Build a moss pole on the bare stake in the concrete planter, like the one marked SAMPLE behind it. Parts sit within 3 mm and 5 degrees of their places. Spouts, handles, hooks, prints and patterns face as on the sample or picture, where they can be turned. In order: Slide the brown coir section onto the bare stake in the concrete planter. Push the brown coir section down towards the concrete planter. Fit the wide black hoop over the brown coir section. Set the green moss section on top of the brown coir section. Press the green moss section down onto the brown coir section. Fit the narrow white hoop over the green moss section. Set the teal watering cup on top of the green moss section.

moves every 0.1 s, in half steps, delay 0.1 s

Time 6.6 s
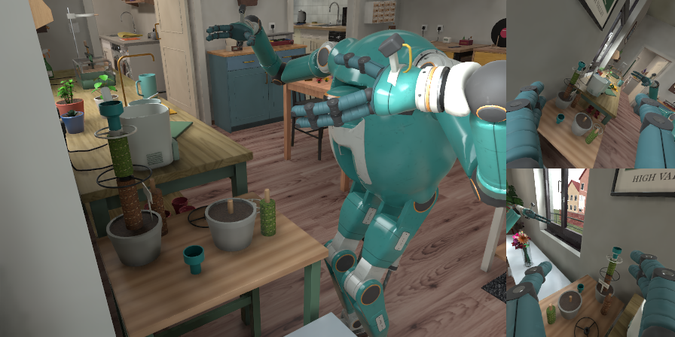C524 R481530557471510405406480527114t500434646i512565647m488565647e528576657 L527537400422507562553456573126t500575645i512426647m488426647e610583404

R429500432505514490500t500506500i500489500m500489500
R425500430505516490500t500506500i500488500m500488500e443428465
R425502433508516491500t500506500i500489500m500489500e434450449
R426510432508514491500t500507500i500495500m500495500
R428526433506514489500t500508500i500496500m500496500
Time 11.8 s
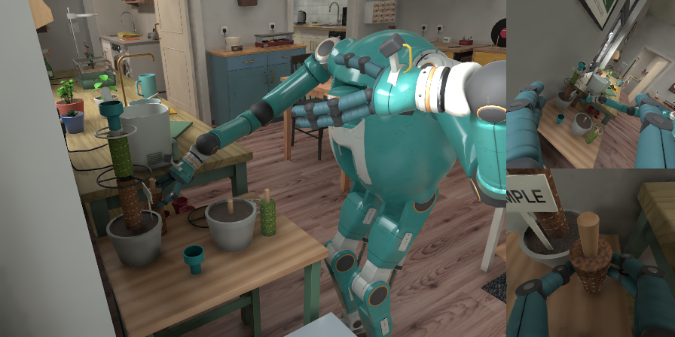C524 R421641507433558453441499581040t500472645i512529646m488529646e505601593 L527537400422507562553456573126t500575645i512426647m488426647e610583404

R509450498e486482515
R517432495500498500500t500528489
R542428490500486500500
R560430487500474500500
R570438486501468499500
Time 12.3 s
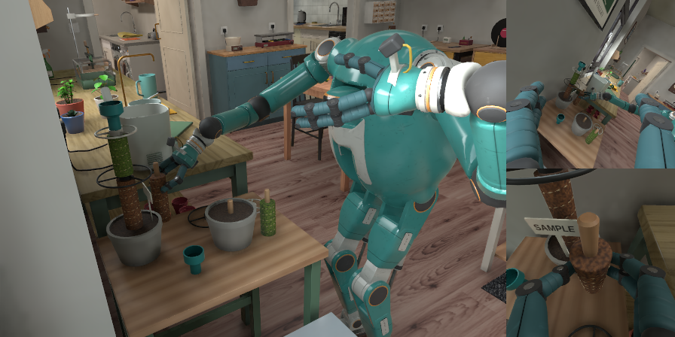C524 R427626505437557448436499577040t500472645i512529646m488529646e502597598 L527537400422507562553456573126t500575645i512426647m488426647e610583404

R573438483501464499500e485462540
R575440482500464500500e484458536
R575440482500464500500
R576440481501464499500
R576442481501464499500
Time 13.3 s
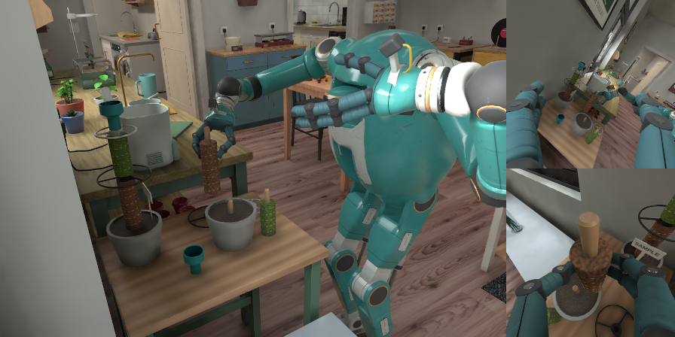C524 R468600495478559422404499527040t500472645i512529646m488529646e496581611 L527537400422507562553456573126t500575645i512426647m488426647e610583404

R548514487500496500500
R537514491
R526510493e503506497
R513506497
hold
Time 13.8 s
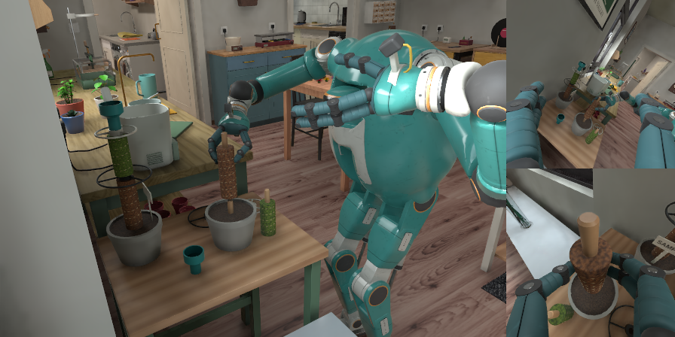C524 R478603492481559422403500523040t500472645i512529646m488529646e497584610 L528537400422507562553456573126t500575645i512426647m488426647e610583404

hold
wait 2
R499502501
R499506501
R500508500
R500508500t500527490
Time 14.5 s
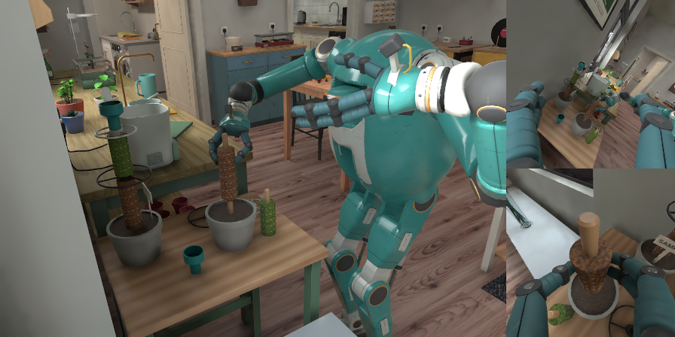C524 R478604492481559422403500523040t500472645i512529646m488529646e497584610 L527537400422507562553456573126t500575645i512426647m488426647e610583404

R501508501
R501508501
R500508500
R500508500
R500510500
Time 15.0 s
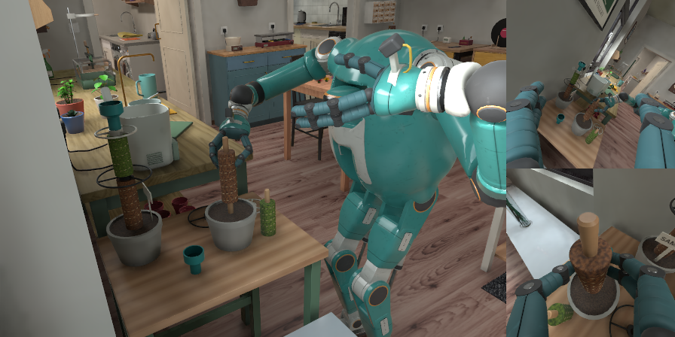C524 R478606492481559422403500523040t500472645i512529646m488529646e498586610 L527537400422507562553456573126t500575645i512426647m488426647e610583404

R500510500
R500510500
R499516501
R499518501
R501520501
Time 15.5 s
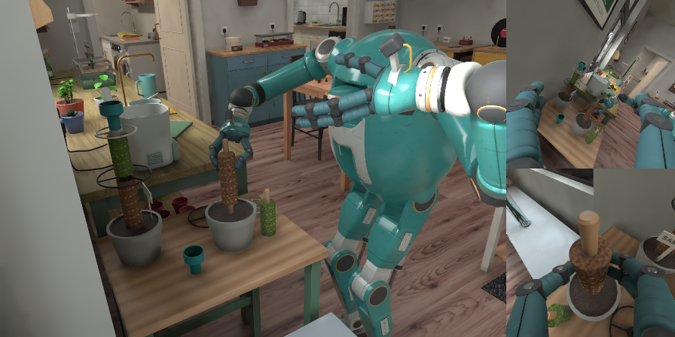C524 R478608492481559421403499523040t500472645i512529646m488529646e499587610 L528537400422507562553456573126t500575645i512426647m488426647e610583404

R501524501
R500500500500500500500
R499496501501500499500
hold
hold
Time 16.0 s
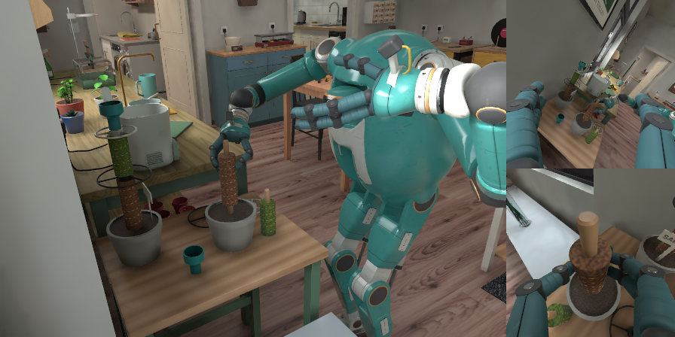C524 R478608492481559421403499523040t500472645i512529646m488529646e499588611 L527537400422508562553456573126t500575645i512426647m488426647e610583404

R500498500
hold
R500500500500500500500t500524492i500479494m500479494
R500500500503500500500t500511497i500490498m500490498 L500502500
Rt500499500i500501500m500501500
R501502501500500500500t500498500i500502500m500502500
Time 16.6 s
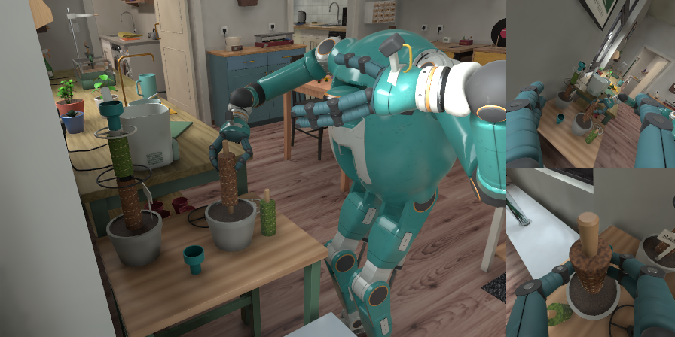C524 R478608492481560422403499523041t500471645i512529646m488529646e499587610 L527537400422507562553456573126t500575645i512426647m488426647e610583404

Rt500498500i500503500m500503500
Rt500497500i500503500m500503500
Rt500490500i500509500m500509500
R499500499506500498500t500487500i500512500m500511500
R499496499513500497500i500509500
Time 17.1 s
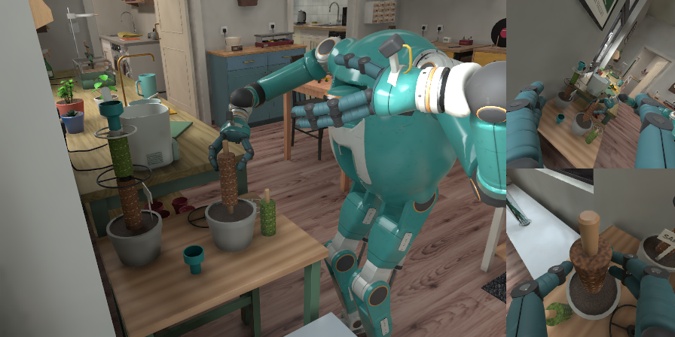C524 R478609492481560422403499523056t500463645i512536647m488536646e499587610 L527537400422507562553456573126t500575645i512426647m488426647e610583404

R500494497523500496500m500505500
R500496497532500493500
R500494497536500492500
R500492497536500492500
R499494496537500491500
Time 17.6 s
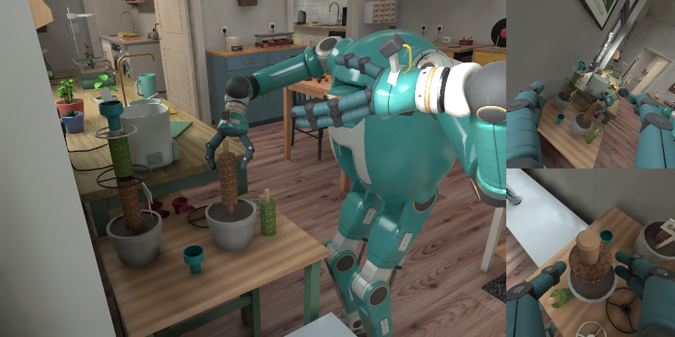C524 R478607492485579440403499523070t500456645i512543647m488543646e493578601 L527537400422507562553456573126t500575645i512426647m488426647e610583404

R499494496537500491500
R499496496534500494500
R499498496532500493500
R498500494532500493500
R498500494533500492500
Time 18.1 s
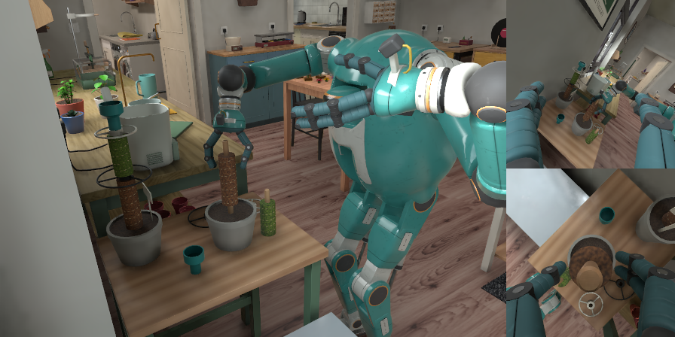C524 R478607492492594468403499523070t500456645i512543647m488543646e489567585 L527537400422507562553456573126t500575645i512426647m488426647e610583404

R499500496533500492500
R499502496536500492500
R499502496532500493500
R499502496523500496500
R499500499513500499500
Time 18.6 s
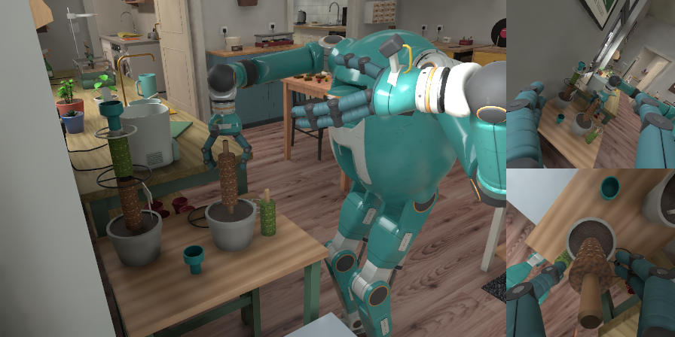C524 R478607491499600498403500523070t500456645i512543647m488543646e491559566 L527537400422507562553456573126t500575645i512426647m488426647e610583404

hold
hold
hold
R500504500
R500506500499500499500
R500508500
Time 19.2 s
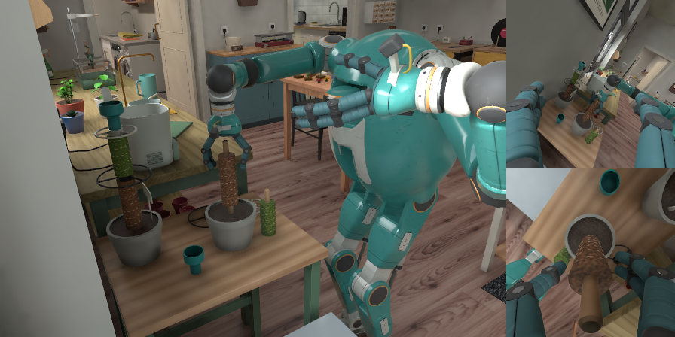C524 R477607491499600502403499523070t500456645i512543647m488543646e492558563 L527537400422507562553456573126t500575645i512426647m488426647e610583404

R500508500
R500510500
R500508500
R500508500499500501500
R501510499
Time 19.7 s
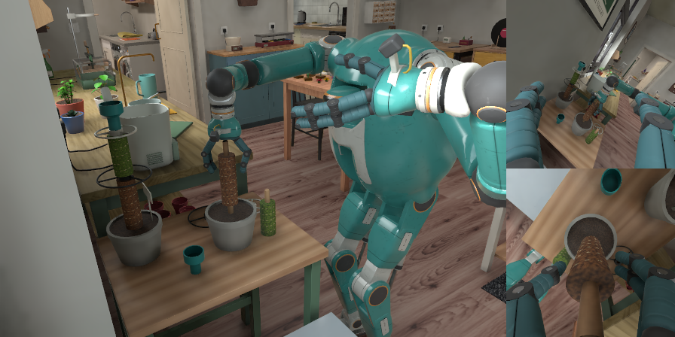C524 R477609491500600501403499523070t500456645i512543647m488543646e492559563 L527537400422507562553456573126t500575645i512426647m488426647e610583404

R500512500
R500512500
R500512500
R501514501
R501516501
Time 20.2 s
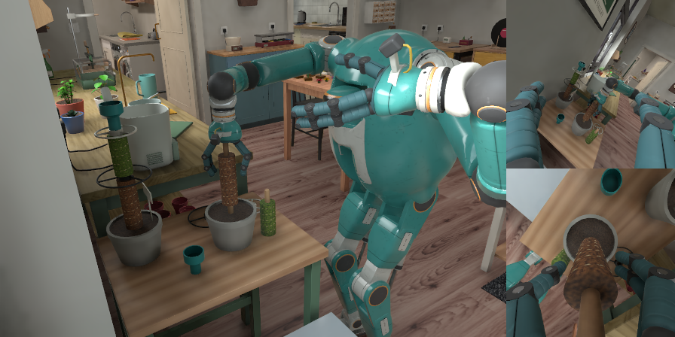C524 R477611491499600500403499523070t500456645i512543647m488543646e492560563 L528537400422507562553456573126t500575645i512426647m488426647e610583404

R501520501
R500526503
R500528503
R500528503
R499526501
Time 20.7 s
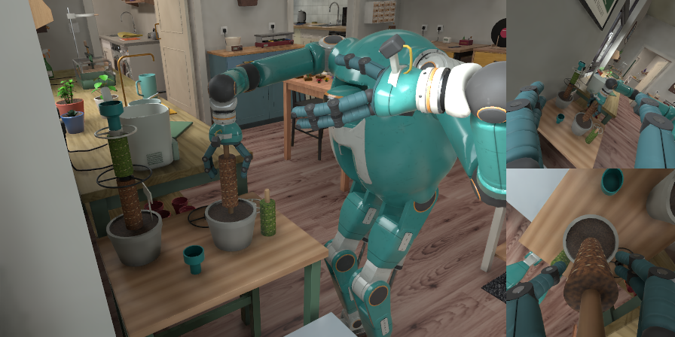C524 R478613491499600500403499523070t500456645i512543647m488543646e493562564 L528537400422508562553456573126t500575645i512426647m488426647e610583404

R499526501e501506501
R500526503
R500526503
R500526503
R501526501
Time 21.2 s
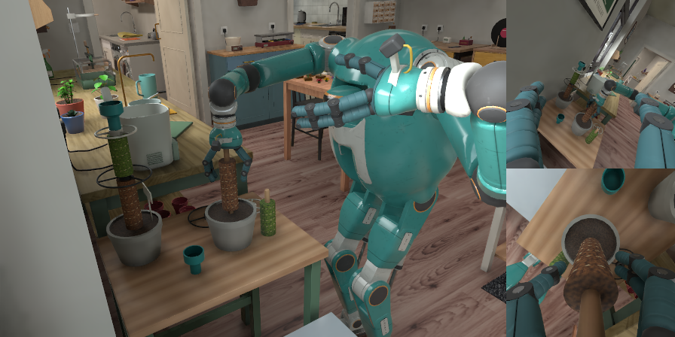C524 R478616491499600500403499523070t500456645i512543647m488543646e493562564 L528537400422507562553456573126t500575645i512426647m488426647e610583404

R501526501
R500526503
R498526504
R500528503
R500528503
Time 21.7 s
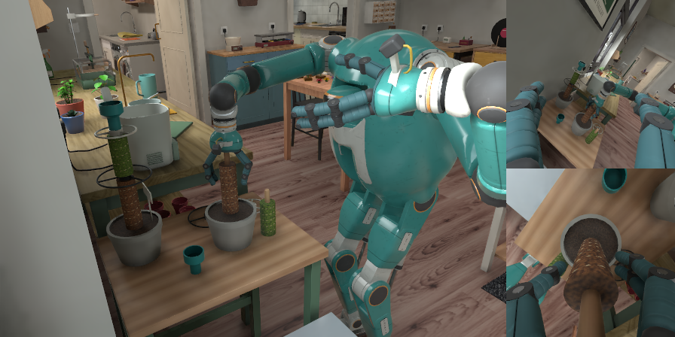C524 R478618491499600500403499523070t500456645i512543647m488543646e493564564 L528537400422507562553456573126t500575645i512426647m488426647e610583404

R500528503
R500526503
R500526503
R500530503
R500534503
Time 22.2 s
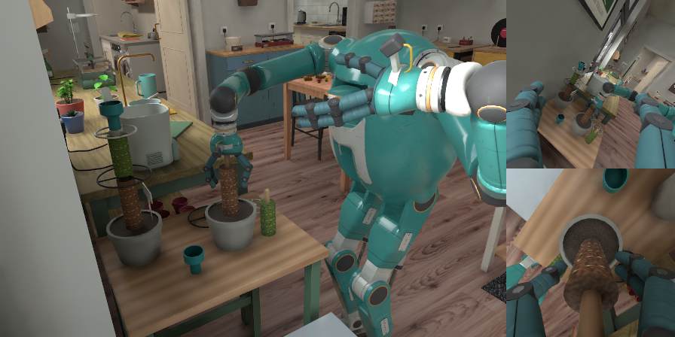C524 R478620491499600500403499523070t500456645i512543647m488543646e493565564 L528537400422507562553456573126t500575645i512426647m488426647e610583404

R500538503
R501542504
R496502498500500500500 L496502498
hold
hold
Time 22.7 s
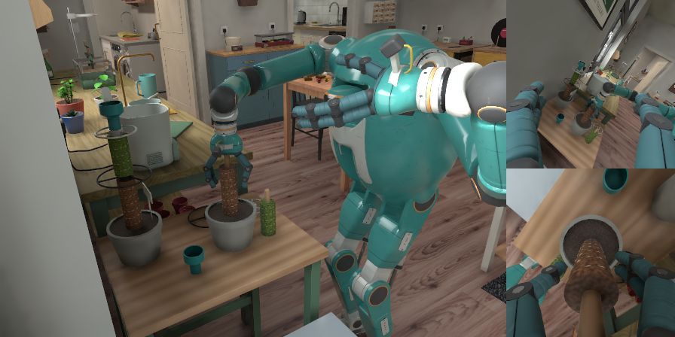C524 R478620491499600499403499522070t500456645i512543647m488543646e493565564 L528538400422508562553456573126t500575645i512426647m488426647e610584404

hold
L500500500
hold
hold
R501504501501500499500
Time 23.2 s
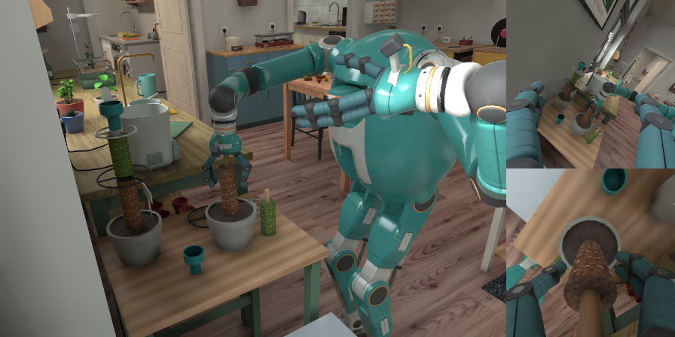C524 R477620490498600499403498523070t500456645i512543647m488543646e493565564 L528537400421507561553456573126t500575645i512426647m488426647e610583404

R501500501503500497500
R501496499504500499500
R499494499504500499500
R500500500
R501508501
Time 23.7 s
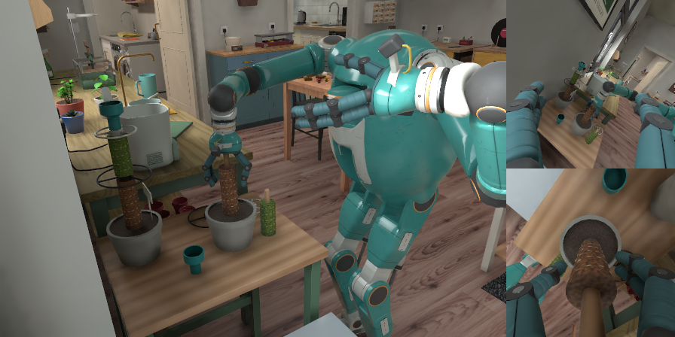C524 R477619490499600501403499522070t500456645i512543647m488543646e493564562 L527537400422507562553456573126t500575645i512426647m488426647e610583404

R501512501
R501512501
R501514501
R501516501
R501520501
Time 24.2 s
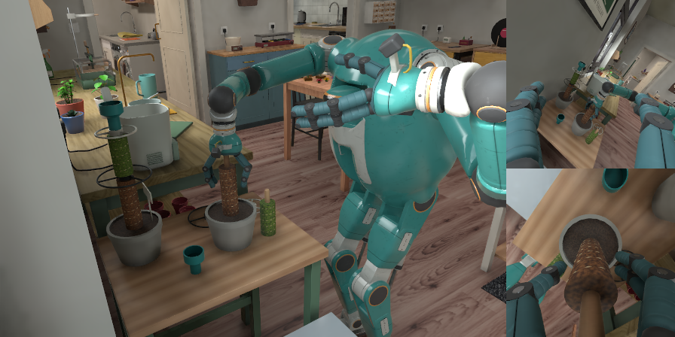C524 R477620490499600501403499522070t500456645i512543647m488543646e494564562 L528537400422507562553456573126t500575645i512426647m488426647e610583404

R501524501
R500500500
hold
hold
hold
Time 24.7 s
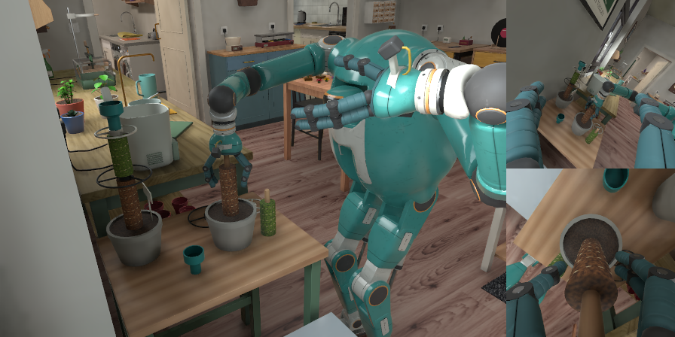C524 R477620490499600501403499522070t500456645i512543647m488543646e494565562 L527538400422508562553456573126t500575645i512426647m488426647e610584404

hold
L500500500
R500500500
R500492500
R501480504
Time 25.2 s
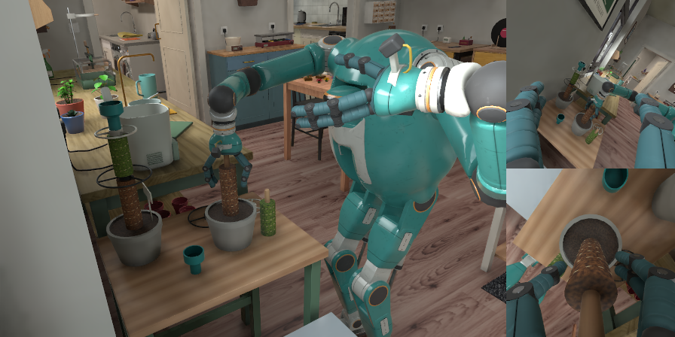C524 R477619491499600501403499522070t500456645i512543647m488543646e494564562 L527537400422507562553456573126t500575645i512426647m488426647e610583404

R503472519
R506472537
R512480559
R514486573t500506501i500495500m500495500
R505488578501498499500t500508500i500493500m500492500
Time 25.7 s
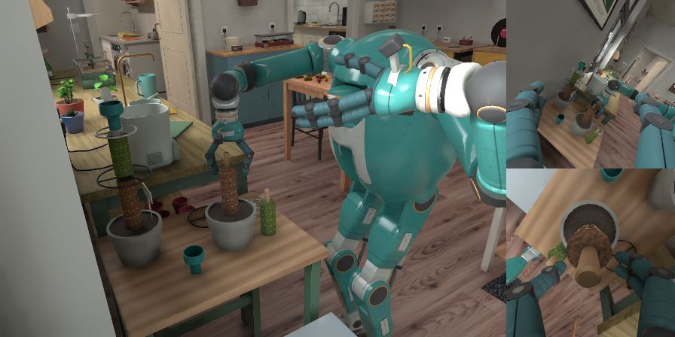C524 R479613500499600501403499522070t500456645i512543647m488543646e491563570 L528537400422507562553456573126t500575645i512426647m488426647e610583404

R491492575501492499500t500509500
R469502559501482499500t500503500i500497500m500497500
R452514545501474499500t500505500i500495500m500495500
R445536535500468500500i500495500m500495500e500502530
R447556531500466500500t500501500i500499500m500499500
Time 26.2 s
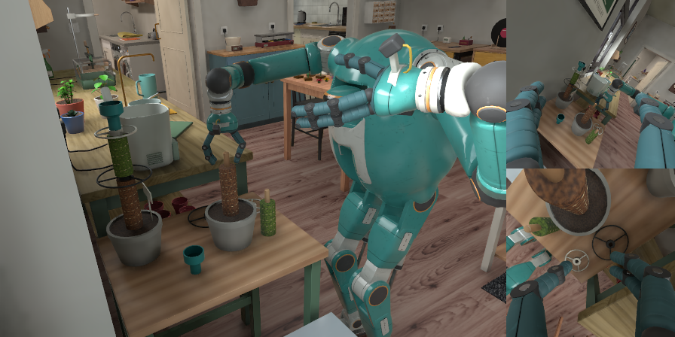C524 R472614517499600502400499507052t500466645i512535647m488534647e488563587 L528537400422507562553456573126t500575645i512426647m488426647e610583404

R455568524500466500500t500513497i500490498m500490498
R460576522500466500500t500501500i500499500m500499500
R466580519500466500500t500508499i500493499m500493499
R469580516500466500500t500495502i500502501m500503501
R472574514499466501500
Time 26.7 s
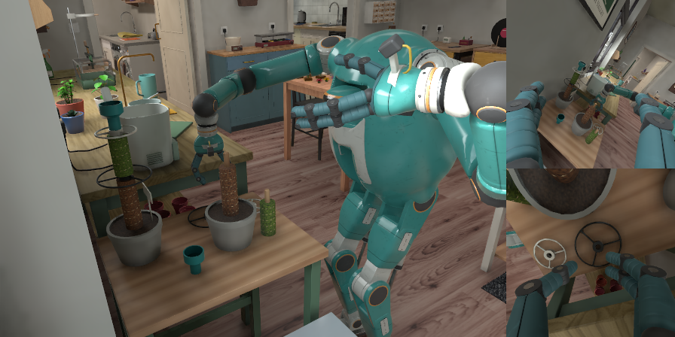C524 R461633524500600502403500475038t500473644i512528646m488528646e490569591 L527537400422507562553456573126t500575645i512426647m488426647e610583404

R477568513499470501500t500495501m500503501
R482548510499480501500
R490530506500488500500
R497514503500494500500
hold
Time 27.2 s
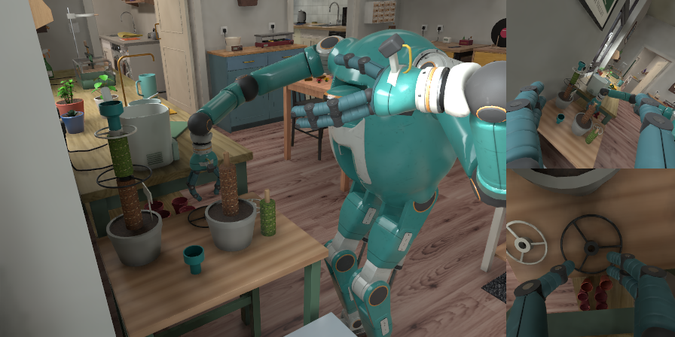C524 R456647526500600501410500456045t500468646i512531647m488531647e492576590 L527537400422507562553456573126t500575645i512426647m488426647e610583404

hold
R500502500t500501500i500499500m500499500
R500510500
R500520500m500499500
R500536500
R499548499t500501500i500499500m500499500e508516488
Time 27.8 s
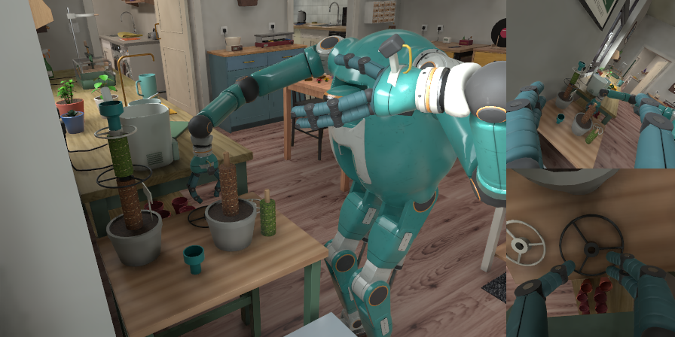C524 R456648526500600501410500456044t500469646i512530647m488530647e492577590 L527537400422507562553456573126t500575645i512426647m488426647e610583404

R499552499t500505499i500497499m500496499
R499546499t500501500i500499500m500499500
R503540500
R500528500t500504500i500497500m500496500
R500520500t500505500i500490500m500495500
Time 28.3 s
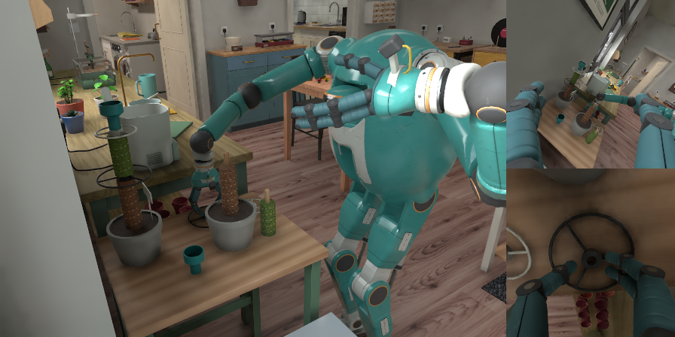C524 R456662526500600502410501456041t500471646i512529647m488529647e494582586 L527537400422507562553456573126t500575645i512426647m488426647e610583404

R500516500t500505500i500495500m500495500
R500510500t500505500i500495500m500495500
Rt500505500i500496500m500495500
Rt500505499i500496499m500497499
Rt500515494i500488496m500489496
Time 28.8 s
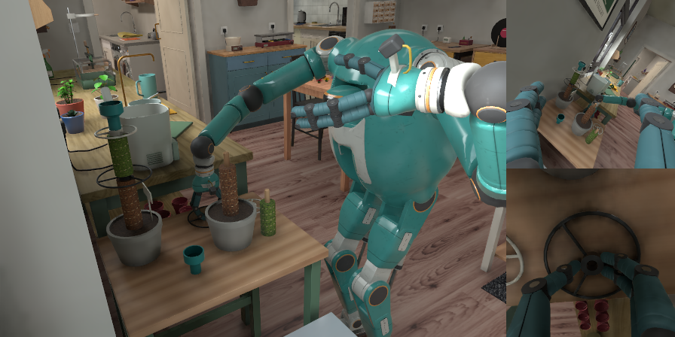C524 R456665526499600501410500456027t500478646i512522647m488522647e495584585 L527537400422507562553456573126t500575645i512426647m488426647e610583404

Rt500524489i500481493m500482493
Ri500482493m500483494
Ri500481493m500483494
Rt500521491
R500498500
R500488500i500482493
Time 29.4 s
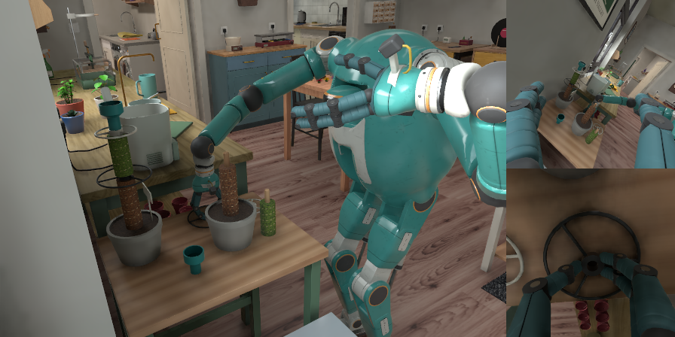C524 R456665526499600501410500456023t500480645i512520646m488521646e495584585 L527537400422507562553456573126t500575645i512426647m488426647e610583404

R500474500
R500448500
R501426499i500485495
R500410497
R503404495e482450516
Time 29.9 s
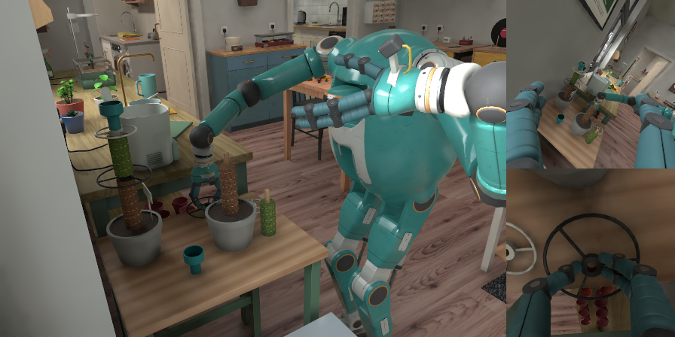C524 R456654526499600501410500456022t500480644i512518646m488521646e493579588 L527537400422507562553456573126t500575645i512426647m488426647e610583404

R505398490500498500500t500520492e482446510
R509398489e487450506
R509398486e490452501
R511400482499498501500t500519492i500486495m500484494e490452495
R513404481m500484495e492454494
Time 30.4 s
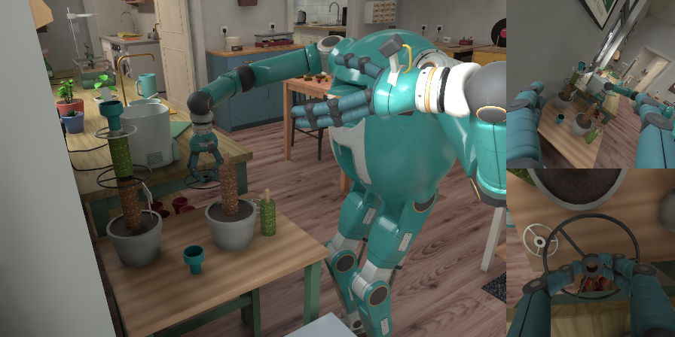C524 R458630524499600501411499455022t500480645i512518646m488521646e489566591 L527537400422507562553456573126t500575645i512426647m488426647e610583404

R513402481t500518493i500487496e492452488
R513402478500500500500t500516494i500489496m500486495e495452483
R514404477499498501500t500512496i500491498m500489497e498452480
R519416470i500491497
R523432466
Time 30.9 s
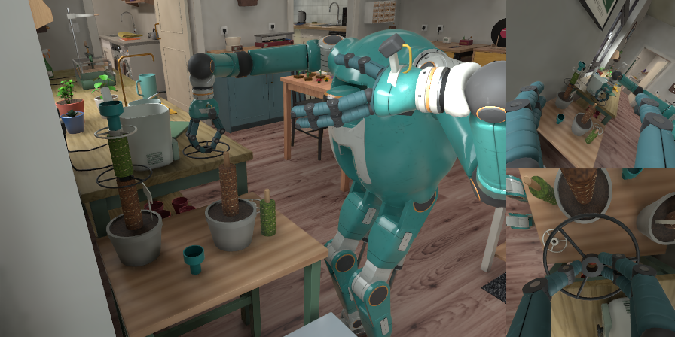C524 R461600518497600499411497454023t500480645i512519646m488521646e487553587 L527537400422507562553456573126t500575645i512426647m488426647e610583404

R525450462
R525464459
R527480458
R528490456t500512496i500492498
R528498454
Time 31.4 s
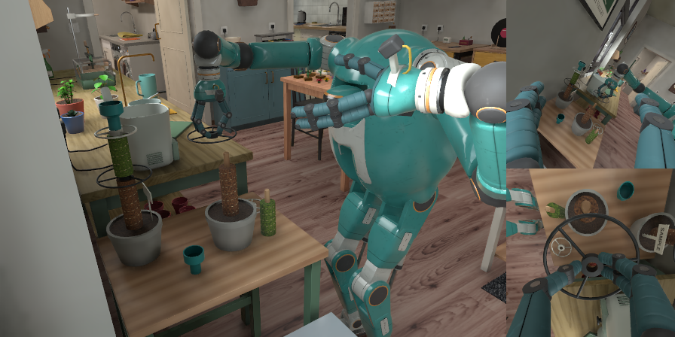C524 R468587507497600499411497454023t500480645i512519646m488521646e488546577 L527537400422507562553456573126t500575645i512426647m488426647e610583404

R528502454t500511496m500490497
R528508454497500500500i500492497
R528512456
R523512466
R517508474
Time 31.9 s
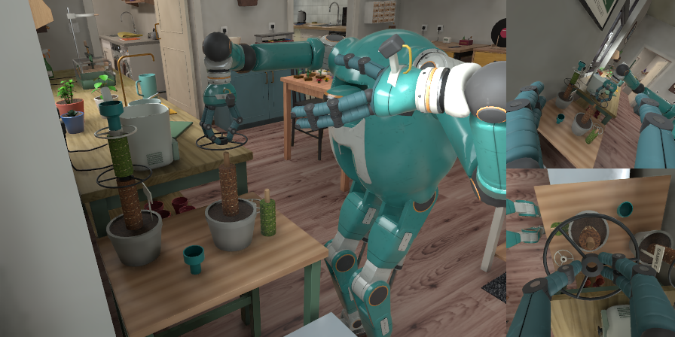C524 R476588494498600498411497454023t500480645i512519646m488521646e491547567 L527537400422507562553456573126t500575645i512426647m488426647e610583404

R509504486
hold
hold
R499500501
R497502500501502501500
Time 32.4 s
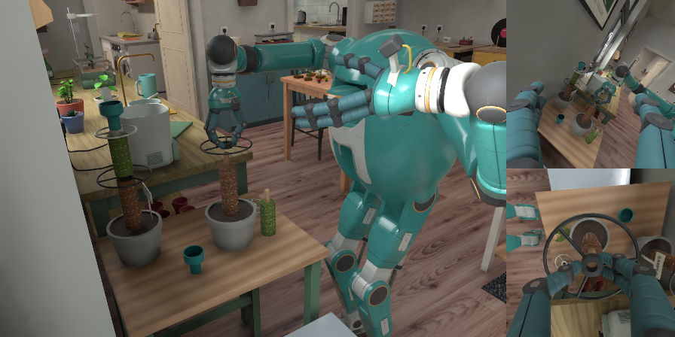C524 R478590491497600498411497454023t500480645i512519646m488521646e492547564 L527537400422507562553456573126t500575645i512426647m488426647e610583404

R499506499503504500500
R500508497503506500500
R499508499503506500500
R499506499503504500500
R499506499501504501500
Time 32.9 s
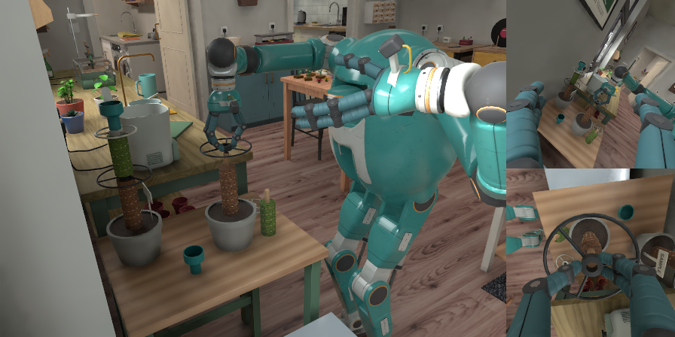C524 R478591491497600500409498458023t500480645i512519646m488521646e492548562 L527537400422507562553456573126t500575645i512426647m488426647e610583404

R499508499
R500510500
R500512500
R500512500
R500510500
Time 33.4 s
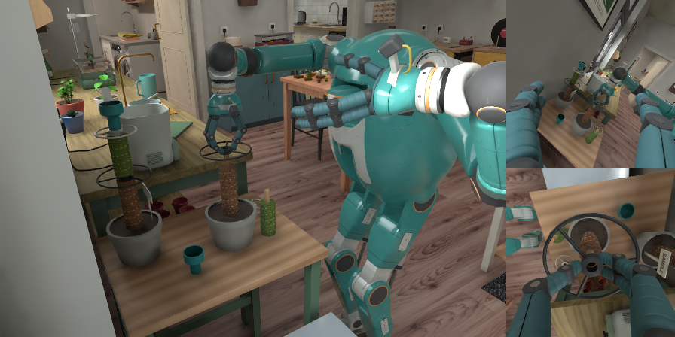C524 R478594490496600501409497459023t500480645i512519646m488521646e492549562 L527537400422507562553456573126t500575645i512426647m488426647e610583404

R500510500
R500510500
R500512500
R500510500e499498501
R500510500
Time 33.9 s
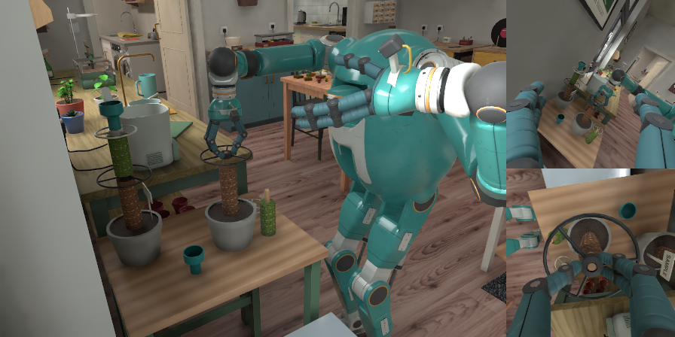C524 R478597490497600501409497459023t500480645i512519646m488521646e492551562 L527537400422507562553456573126t500575645i512426647m488426647e610583404

R499508501
R500510500
R500510500
R500512500
R500512500
